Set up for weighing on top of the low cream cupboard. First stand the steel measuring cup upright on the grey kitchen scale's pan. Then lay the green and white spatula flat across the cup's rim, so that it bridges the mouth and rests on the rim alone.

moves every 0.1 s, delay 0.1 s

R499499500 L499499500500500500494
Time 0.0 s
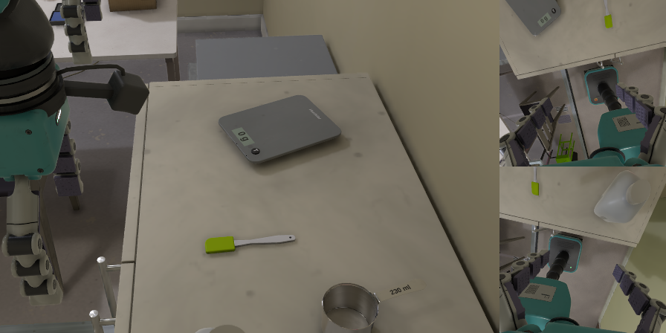C540 R459599335500600500509500400116e360500326 L445599430500600500510500400116e346499415

L502500498
L506502494500500499488
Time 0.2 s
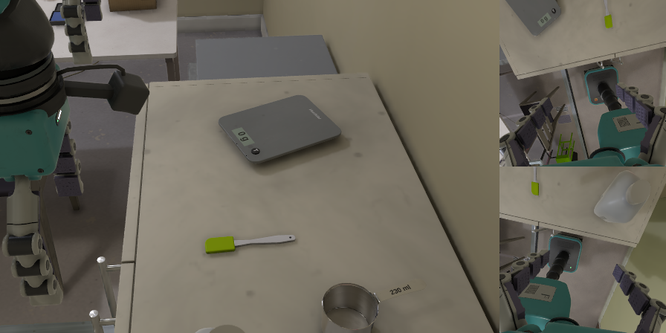C540 R459599335500600500509500400116e360500326 L445599430500600500510500400116e346499415

L516505486500500498500
L527510477500500497495
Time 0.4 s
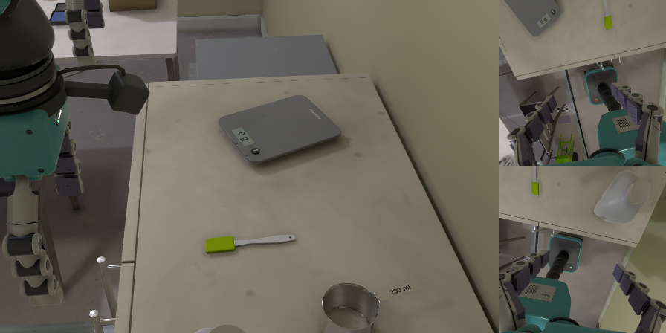C540 R459599335500600500509500400116e360500326 L446600429500600500510500400104e347499415

L538514469500500496500
L545518464500500496500
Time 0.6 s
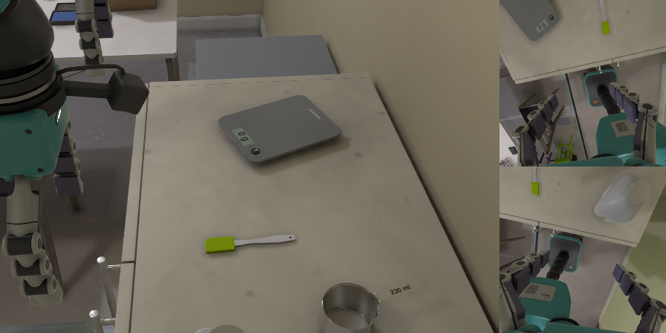C540 R459599335500600500509500400116e360500326 L451601425502600500510500400099e350499415

L549519461500501496500
L550520460500501496500
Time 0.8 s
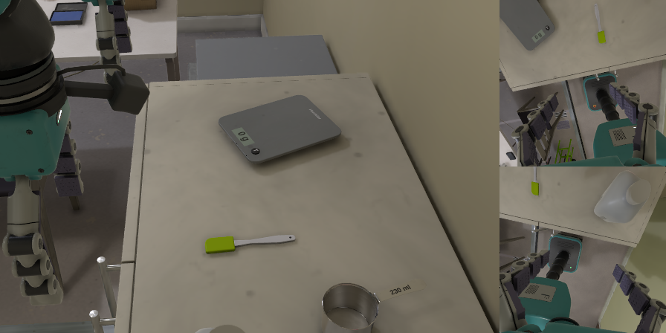C540 R459599335500600500509500400116e360500326 L458605420504600500510500400099e357500415

R498498500 L550520459500500496500
L550521459500500495500
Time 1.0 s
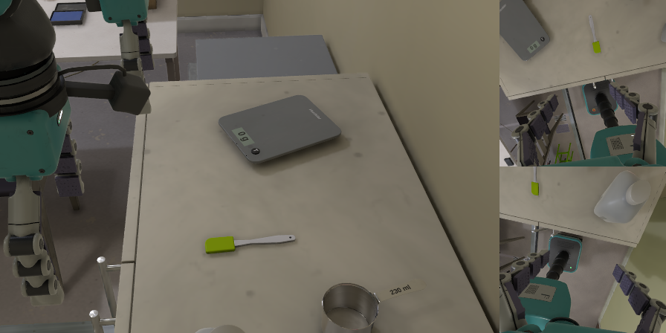C540 R459599335500600500509500400116e360500326 L467608413506600501509500400099e365502414

L550521459500500495500
L550522460500501495500
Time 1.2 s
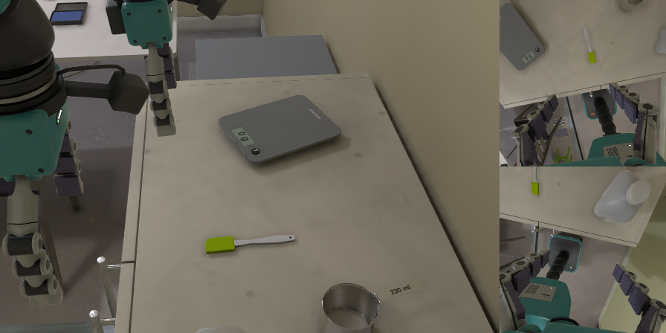C540 R459599335500600500509500400116e360500326 L475612406508600501509500400099e373505412

L550522460500501495500
L550522460500500495500
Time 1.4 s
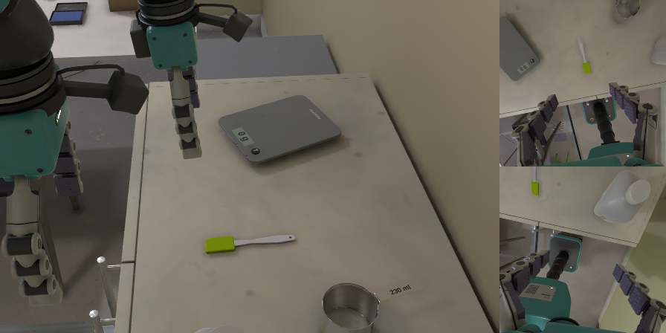C540 R459599335500600500509500400116e359500326 L484616400510599501509501400099e380509410

L550522460500500495500
L550523460500500496500
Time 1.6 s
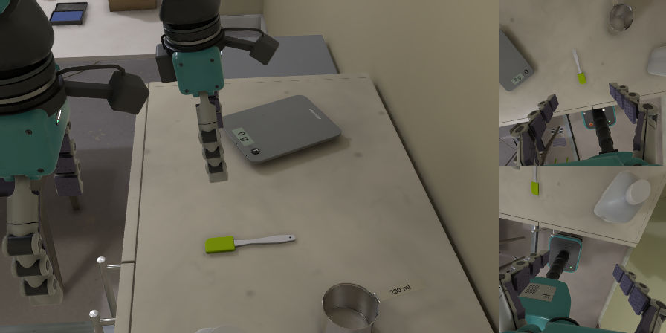C540 R459599335500600500509500400116e359500326 L493620393513599502509501400099e388513407

L549524460499501496500
L549524461499501495500
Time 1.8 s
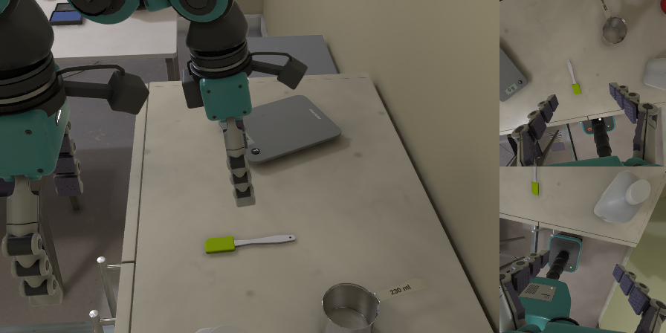C540 R459599335500600500509500400116e359499326 L501624387514599502509501400099e395518404

L549525462500500495500
L549526462500500495500
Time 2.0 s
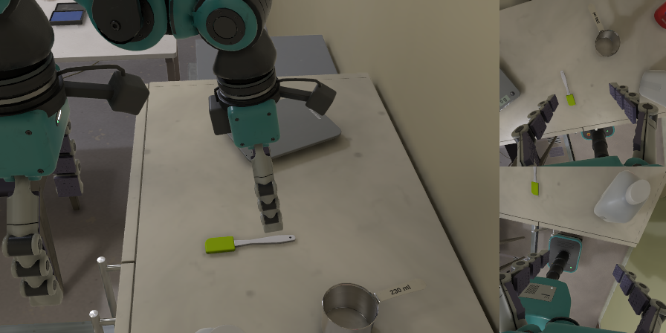C540 R459599335500600500509500400116e359499326 L509628380517599501508500400099e401525401

L548528462500500495500
L548530463500501495500
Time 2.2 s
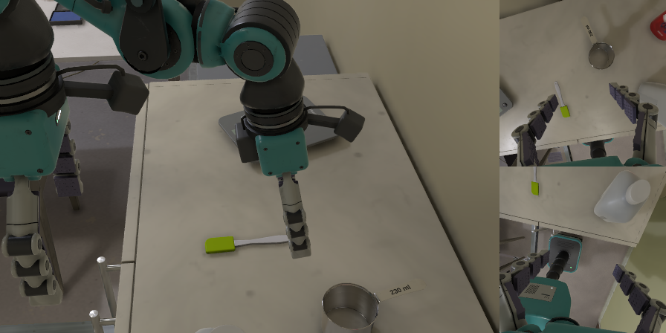C540 R459599335500600500509500400116e359499326 L518633374519598502508500400099e407532398

L543530466500501495500
L536530472500500495500
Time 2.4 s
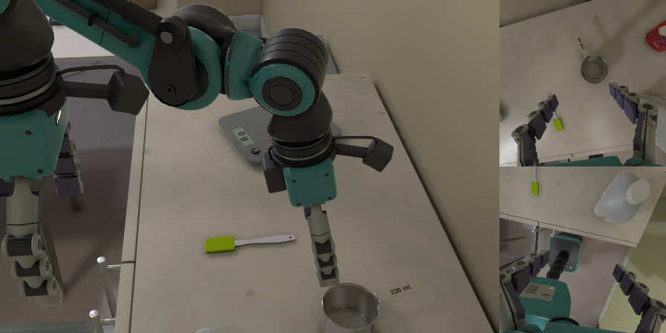C540 R459599335500600500509500400116e359499326 L526638368521598502508500400099e413541394

L526526480
L515520488500500496500
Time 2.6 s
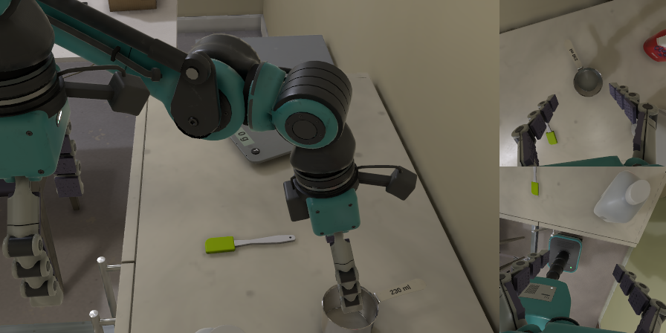C540 R459599335500600500509500400116e359499326 L532643363523597502508501400099e417551391

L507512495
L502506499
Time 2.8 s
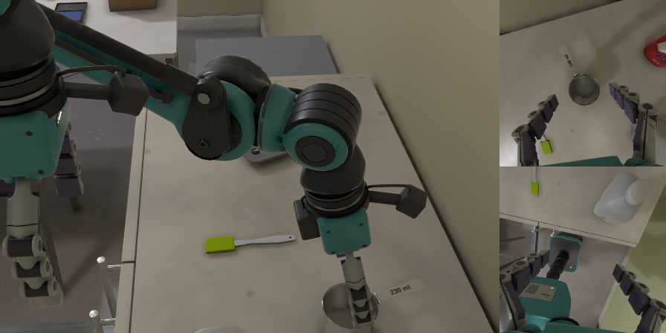C540 R459599335500600500509500400116e359499326 L534647361525597503508501400099e420557390

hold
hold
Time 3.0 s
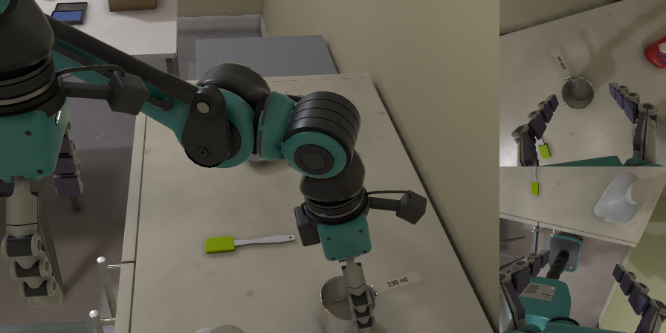C540 R459599335500600500509500400116e359499326 L535648361526597503508501400099e420558389

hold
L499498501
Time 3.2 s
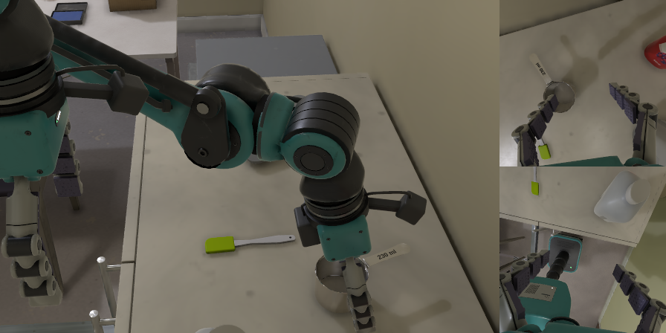C540 R459599335500600500509500400116e359499326 L535648361526597502508500400099e420558389

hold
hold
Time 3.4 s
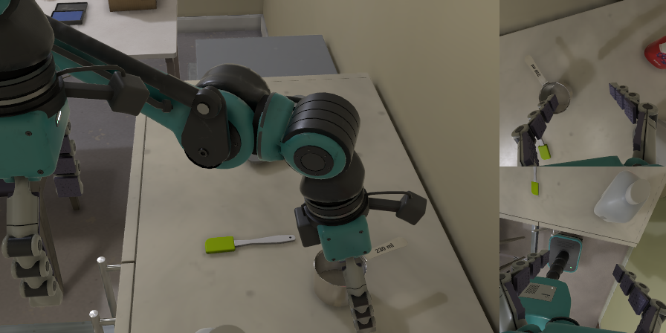C540 R459599335500600500509500400116e359499326 L535648361526597502508500400099e420558389

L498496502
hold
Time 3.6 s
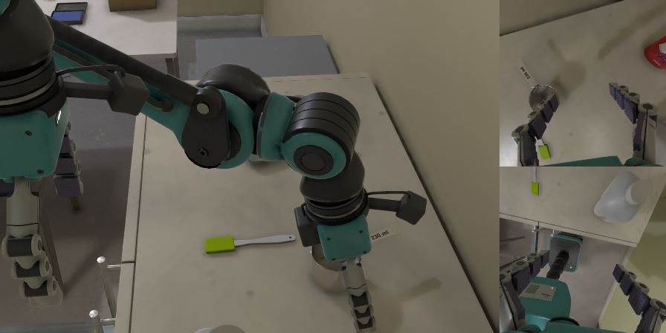C540 R459599335500600500509500400116e359499326 L535648361526597502508500400099e420558389

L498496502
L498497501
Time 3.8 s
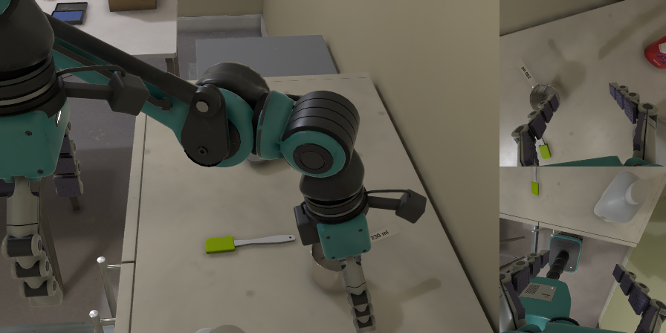C540 R459599335500600500509500400116e359499326 L535648361526597502508500400099e420558389

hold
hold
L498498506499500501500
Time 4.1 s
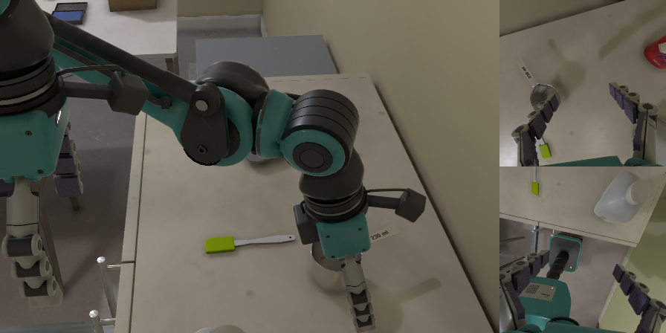C540 R459599335500600500509500400116e359499326 L535647361526597502508500400099e420557390

L498497512499501503500
L497496525499501506500
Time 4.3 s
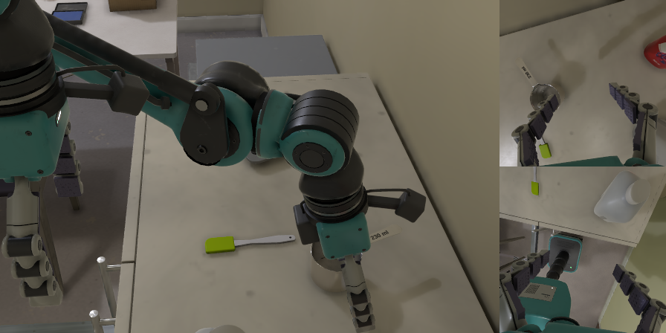C540 R459599335500600500509500400116e359499326 L535647361526597502508500400099e420557390

L496495536499502508500
L495496546499502510500
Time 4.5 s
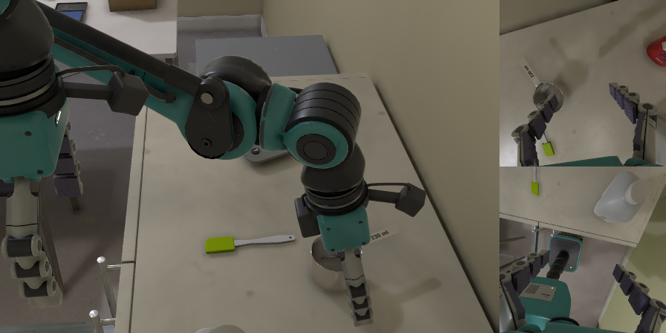C540 R459599335500600500509500400116e359499326 L534647364523597502507500400099e420558391

L495498550499502510500
L496502543499502509500
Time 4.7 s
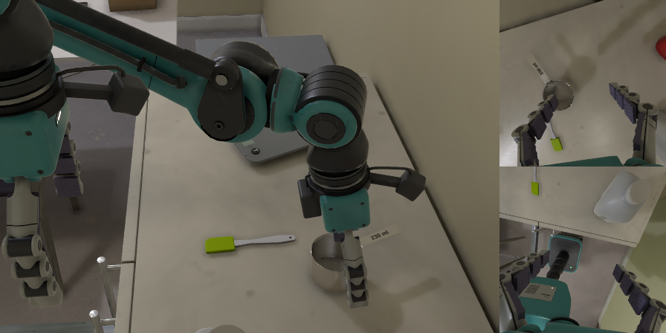C540 R459599335500600500509500400116e359499326 L534647371518598501506500400099e421558395

L496507533500502507500
L497517519
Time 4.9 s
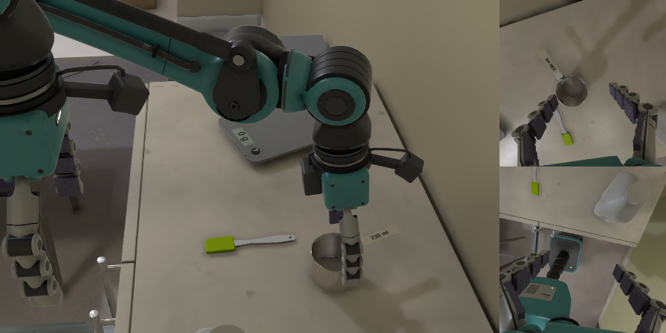C540 R459599335500600500509500400116e359499326 L533647379513599500505499400099e423560398

L498526509
L498529503
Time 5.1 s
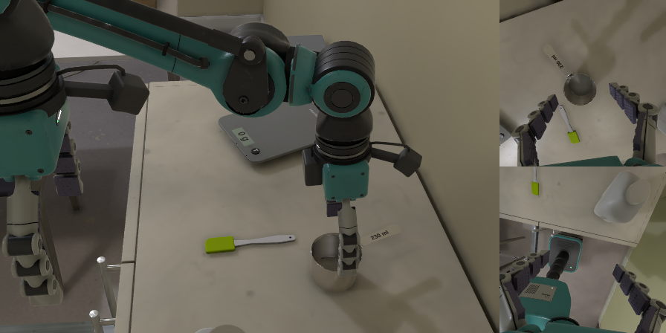C540 R459599335500600500509500400116e359499326 L533649383509600500504499400099e424562400

L499527501
L499518501
